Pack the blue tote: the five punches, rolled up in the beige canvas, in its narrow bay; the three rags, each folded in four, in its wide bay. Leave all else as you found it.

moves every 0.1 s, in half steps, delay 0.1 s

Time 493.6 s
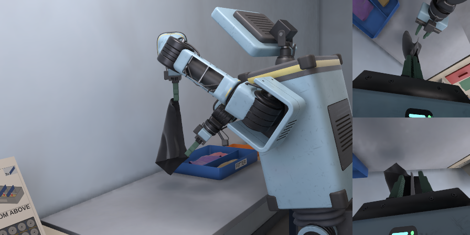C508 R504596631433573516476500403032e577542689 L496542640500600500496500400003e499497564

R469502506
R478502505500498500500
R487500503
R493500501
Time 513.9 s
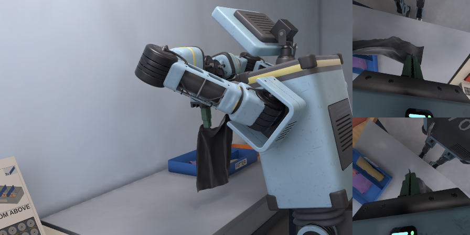C508 R553562625540591509521500402002e578509681 L524562586507599509440512421003e485505512

hold
hold
hold
hold
R506506501 L503506498
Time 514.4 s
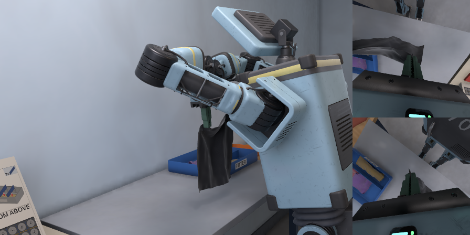C508 R553562625540591509521500402002e578509681 L524562586507599509440512421003e485505512

R508512501 L505512493
R508518501 L504518492
R506522501 L501522494e499502496
R504526502 L500526497
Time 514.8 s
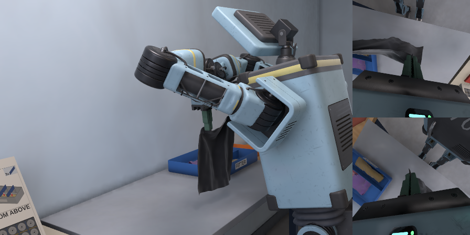C508 R555565625540591509521500402002e579511682 L524565585508599509440512421003e485506512

R500528503 L497528500501500502500
R493534508e496514501 L491534505
R484540512 L483540511
R474544518 L474544518
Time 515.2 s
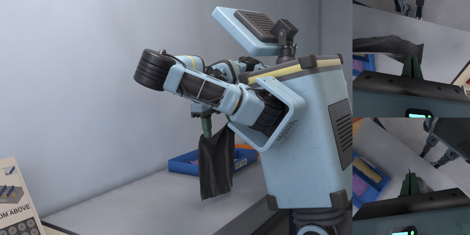C508 R554572626540591509521500402002e578514683 L523572585507599510440512421003e484508512

R466550524 L466550524
R461550528 L461550531
R458552531 L459550532
R455552533e488528497 L458552533e489524524
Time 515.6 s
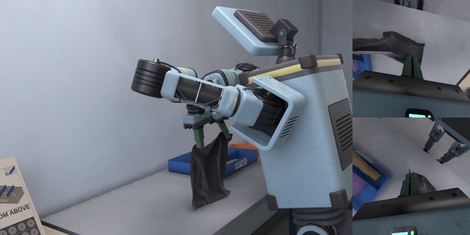C508 R546583632540591508521500402002e576521683 L515583591507599510440512421003e481514516

R452554536e486526496 L454554536e489522529
R452550536 L452550536
R454548536 L452548536
R455544533 L456544535
